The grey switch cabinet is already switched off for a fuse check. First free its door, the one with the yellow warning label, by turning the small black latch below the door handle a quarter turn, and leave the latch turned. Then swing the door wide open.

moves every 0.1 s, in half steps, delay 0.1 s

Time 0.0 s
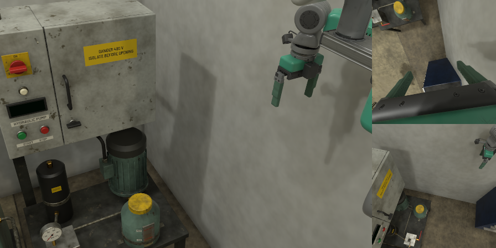C535 R578628464500600500587500549110e647582414

hold
B503500502
B510500508
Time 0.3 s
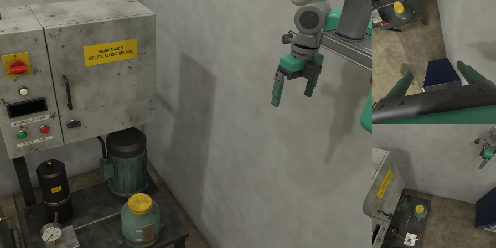C535 R578628464500600500587500549110e647582414

B520500515
B530500523
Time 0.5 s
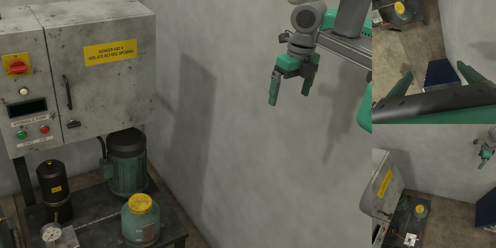C535 R574628466500600500586500550110e646582416

B538499529
B546497535
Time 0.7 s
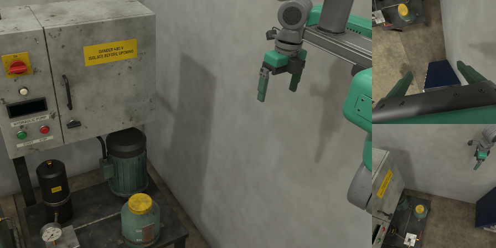C535 R566628471500600500584500553110e640582423

B554496541
B560495545
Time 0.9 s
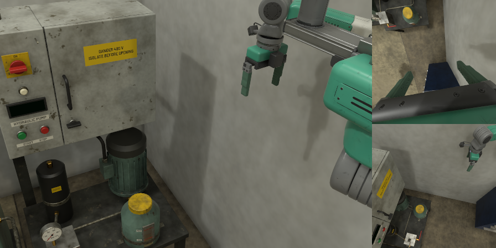C535 R555628480500600500581500558110e632582435

B563492547
B565489550
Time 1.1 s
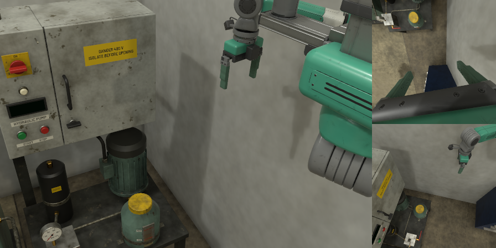C535 R540628489500600500577500564110e621582449

B565486550
B564484549
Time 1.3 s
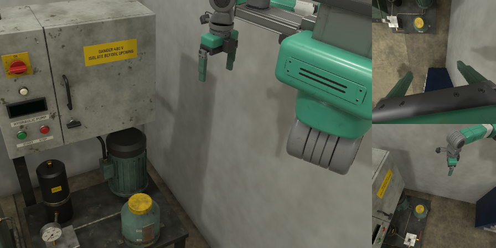C535 R524628499500600500572500570110e607582465

B560483547
B556482545
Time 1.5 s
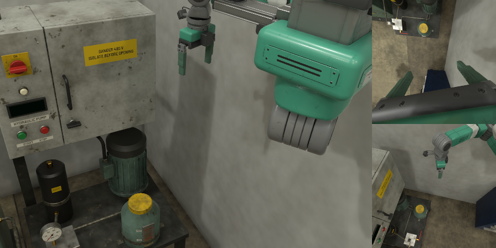C535 R509628508500600500566500575110e594582481

B550481540
B542482535
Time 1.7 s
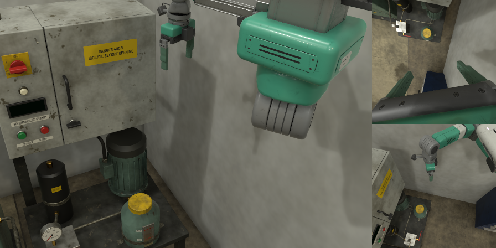C535 R495628516500600500561500579110e582582495

B535485529
B527488523
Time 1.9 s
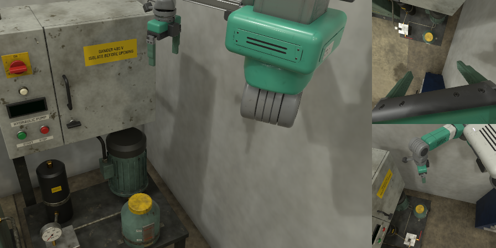C535 R485628521500600500557500582110e572582506

B518490516
B509494509
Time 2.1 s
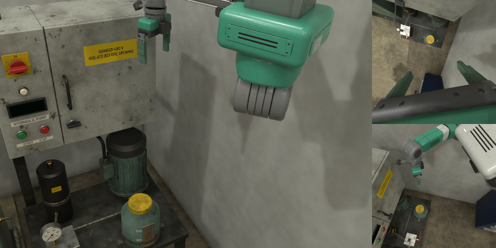C535 R479628525500600500554500584110e565582512

hold
hold
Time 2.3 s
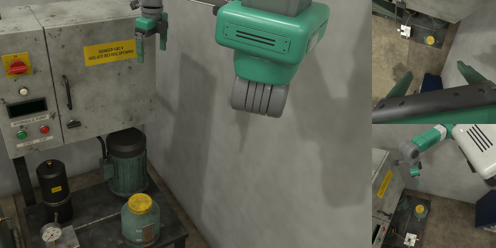C535 R478628526500600500553500585110e563582515

hold
hold
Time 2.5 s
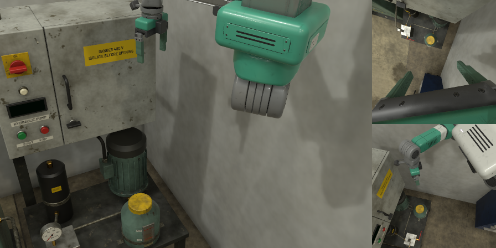C535 R478628525500600500553500585110e563582515

hold
R486522497498504510460
R470546495497508520460
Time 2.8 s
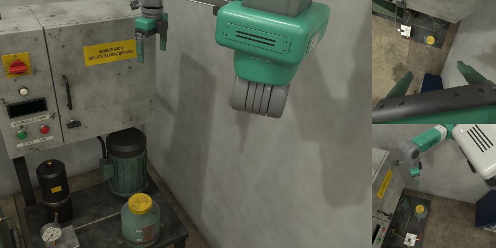C535 R478628525500600500553500585110e563582515

R459566493495512530460
R448580492495514538471e527582502
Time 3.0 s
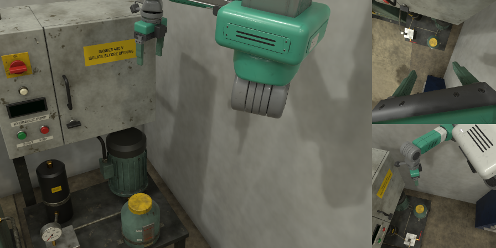C535 R475633525493600499556505583079e564587516

R439592490494516545500
R436592489494516551500
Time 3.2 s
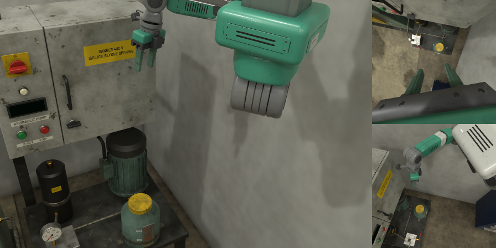C535 R469641524480598498559514580050e566596516

R438588488495516552500e538622476
R439582490497516554500e539626465
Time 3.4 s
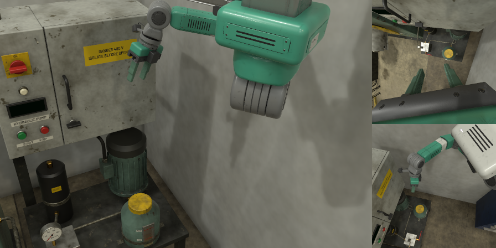C535 R462651523463593497560526576050e570608515

R444570491498514555500e533628454
R445564490498514555500e527632442
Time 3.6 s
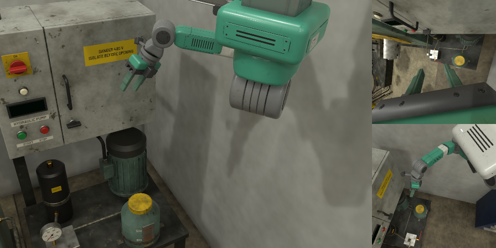C535 R456660522445584499558539572050e573621512

R448558492499516554500e519630431
R451554492501516555500e511630419
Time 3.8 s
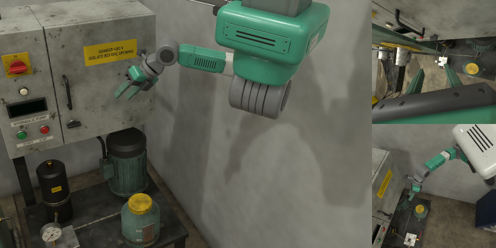C535 R450667521430571501552551569050e576635506

R453548492502518554500e502626408
R455542494504520552500
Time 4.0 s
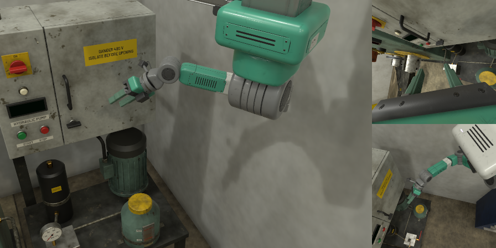C535 R445673520418556505545560566050e577648498

R456538495504522552500
R459538495504524552500
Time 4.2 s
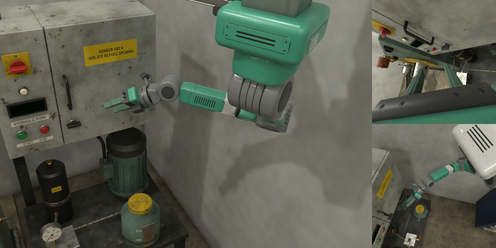C535 R440677519409540511537568563050e576661488

R459536495502528548500
R459536498501534544500
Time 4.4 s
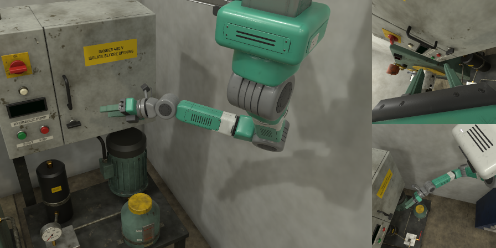C535 R435681519404521520529574561050e573670478

R459536498498536541500
R459538501494540540500
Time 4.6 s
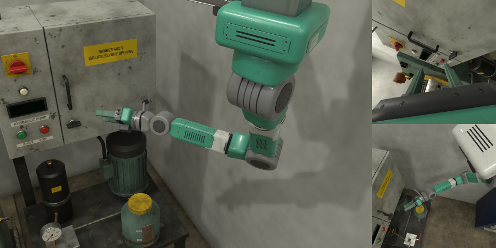C535 R432684519404509528525577559050e566679466

R462538504487542535500
R463536500481540530500
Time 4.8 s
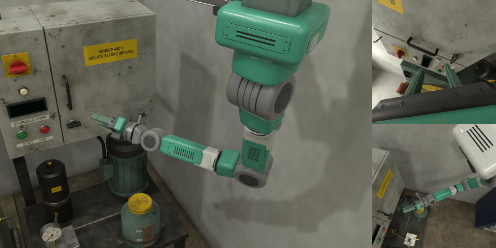C535 R428687519409495540520581555050e556686455

R472532500481532521500e423510441
R480530500483524514500e465498498
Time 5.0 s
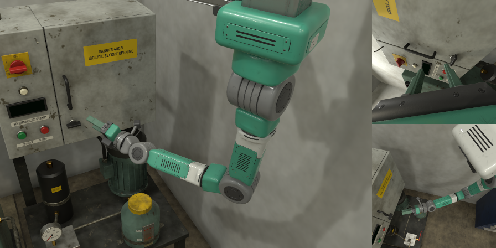C535 R424691519417487554517586548050e545689443

R487526507484522510500e476496521
R484522501484520510500e477494528
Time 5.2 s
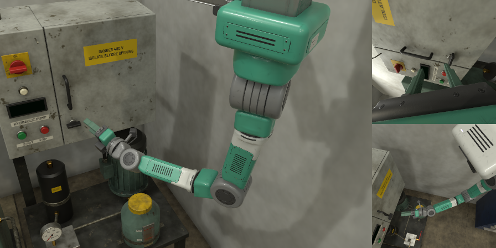C535 R420695519425485565515591538050e541689443

R480528503477522514500
R474534505469528519500
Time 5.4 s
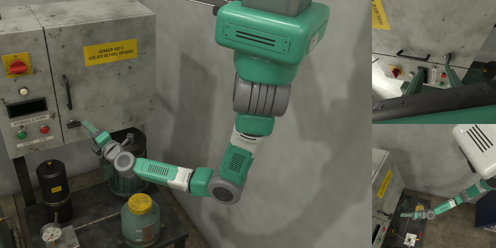C535 R419697519431486571514594532050e538688446

R470534501466528519500
R475530500470522515500
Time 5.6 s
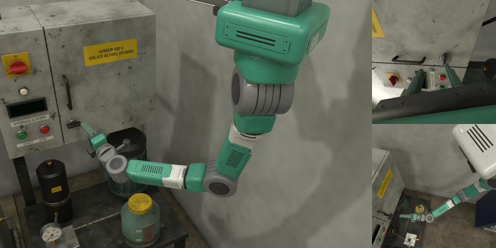C535 R416701520439490578510597520050e533686452

R480524500476516512500
R486516500484512510500
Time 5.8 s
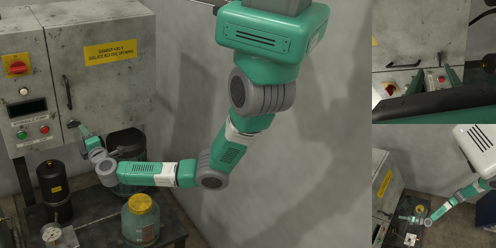C535 R413704520446495584505600508050e527684455

R492510500490506507500
R497504500
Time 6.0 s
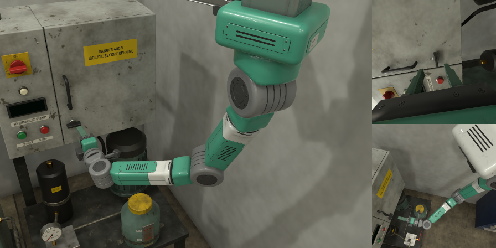C535 R412706520449498586502600503050e523683456

R500502500499500499500
R500500500
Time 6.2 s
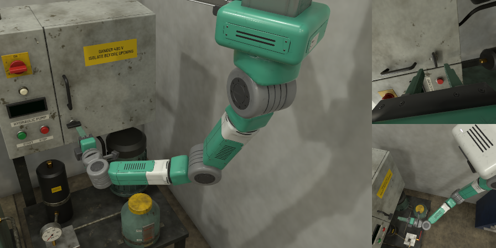C535 R411707520451500587500600500050e522682457

hold
hold
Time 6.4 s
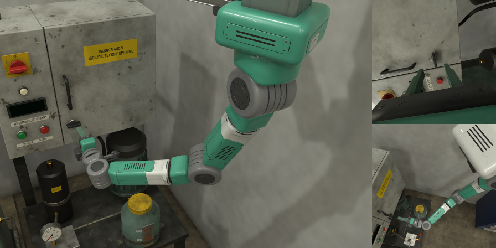C535 R411707520451500587500600500050e522682456

R494500511
R486500525
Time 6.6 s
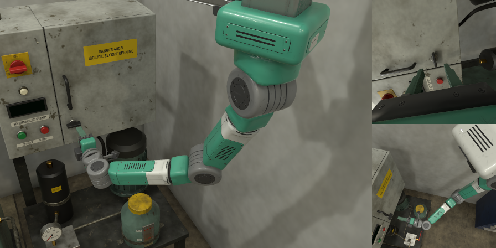C535 R411707520451500587500600500050e522682456

R474500542
R468502551
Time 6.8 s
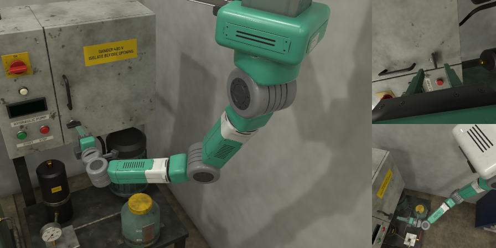C535 R410707522451500587500600500050e520681458

R468500553
R473502549499500501500
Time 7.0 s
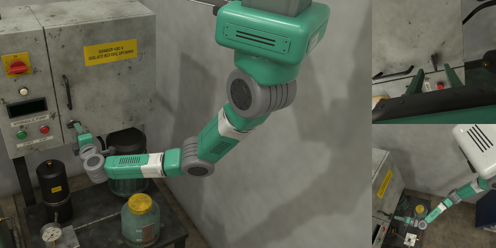C535 R407707526451500587500600500050e516678462

R480502537
R486500525
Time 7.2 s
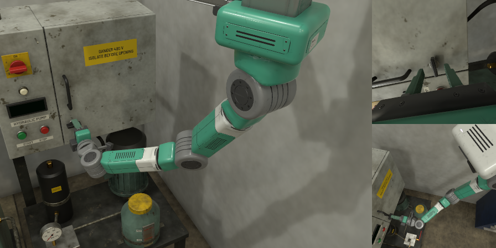C535 R403707533451500587500600500050e511675465

R491500514
hold
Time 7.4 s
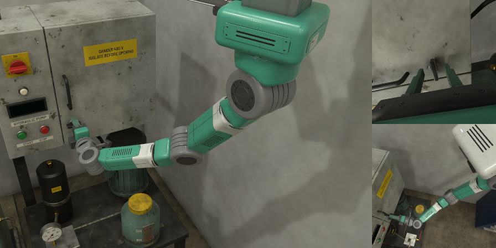C535 R402707536451500587499600500050e508673466

hold
hold
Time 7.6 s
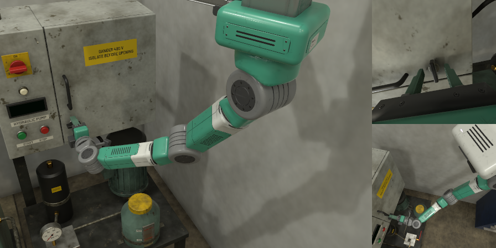C535 R401707537451500587499600500050e507672466

R500500500500500500460
R500500500500500500460
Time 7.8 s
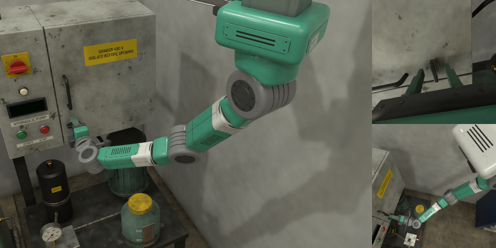C535 R401707537451500587500600500049e507672466

R500500500500500500460
hold
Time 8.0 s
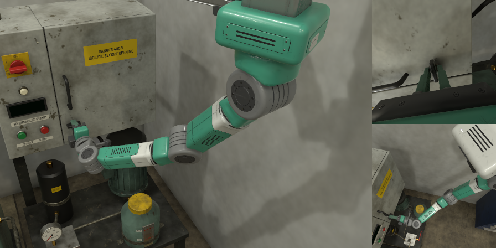C535 R401707537451500587500600500019e507672466

hold
R500500500506500489500
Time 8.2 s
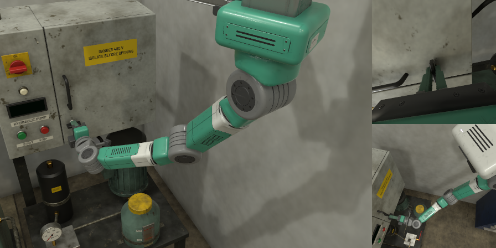C535 R401707537451500587500600500010e507672466

R500500500514500475500
R500500500524500456500e499496507
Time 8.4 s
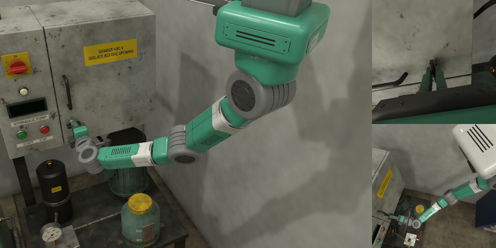C535 R401707537451500587505600503010e507672466

R500500500535500438500
R500500500543500424500
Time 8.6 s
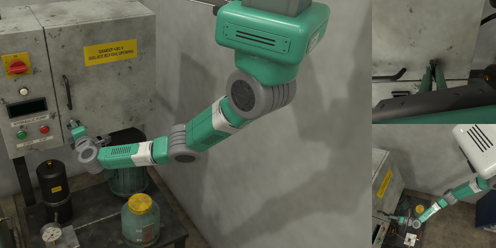C535 R401707537451500587523597513010e507672467

R500500500549500413500
R500500500550500409500e500496508
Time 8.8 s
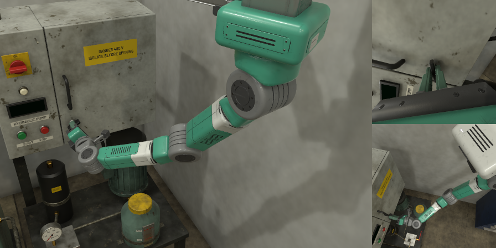C535 R401707537451500587550582528010e507671467

R500500500550500409500
R500500500546500418500
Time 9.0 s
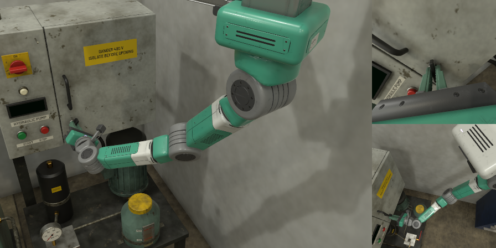C535 R401707537451500587568563538010e507671468

R500500500539500431500
R500500500529500447500
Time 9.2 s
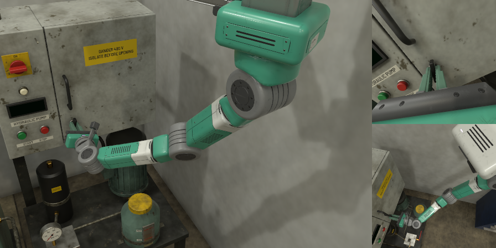C535 R401707537451500587585525547010e507671468

R500500500519500465500e500496508
R500500500512500480500
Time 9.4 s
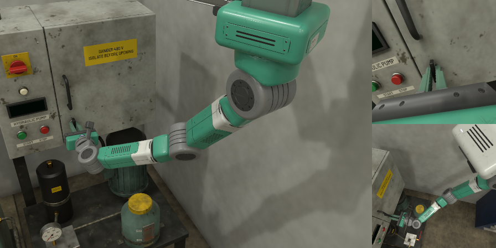C535 R401707537451500587587506549010e507671468

hold
hold
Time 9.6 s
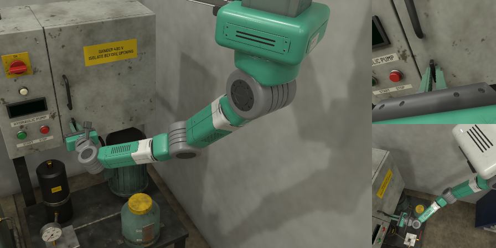C535 R401707537451500587587500549010e507670469

R500498500501500499530
R500496500
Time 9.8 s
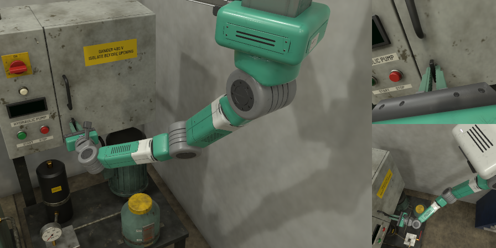C535 R401707537451500587587500549010e507670469

R500494500
R500490500
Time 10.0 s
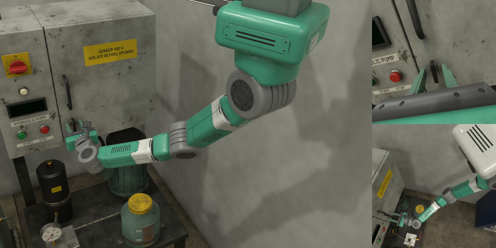C535 R401706537451500587587499549040e507670470

R500468500
R500442497501502501500
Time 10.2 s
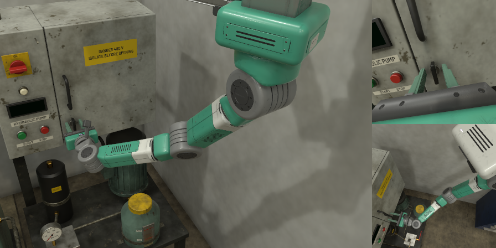C535 R401705537451500587587499549040e507671470

R500416497503506503500
R499400496506510503500e510500507
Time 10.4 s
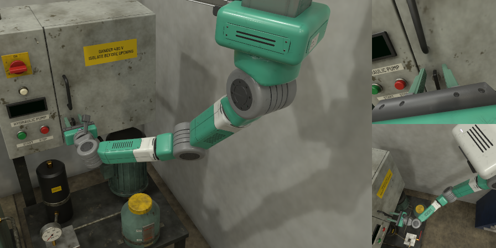C535 R401697536452499588588499548040e510672470

R500396497507512504500e500494511
R501402496508512506500e493490510
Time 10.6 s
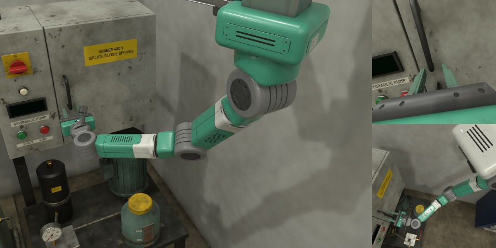C535 R401686536456497590590499544040e511672471

R501424496507510504500
R500448497506506503500
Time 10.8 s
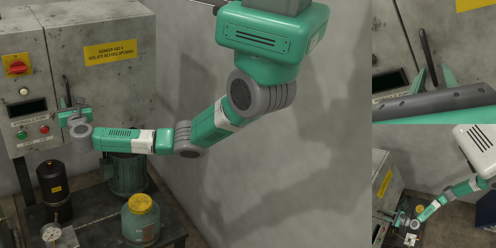C535 R401676536460494591592500540040e511671472

R499474499
R500492500501502501500
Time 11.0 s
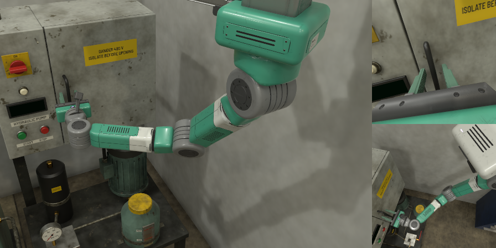C535 R401672535461492592592500539040e510670472

hold
hold
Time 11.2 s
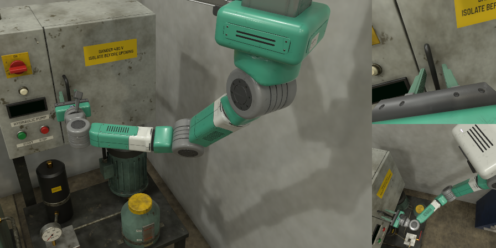C535 R401671535462492592592500538040e510670472

R500500500500500500460
hold
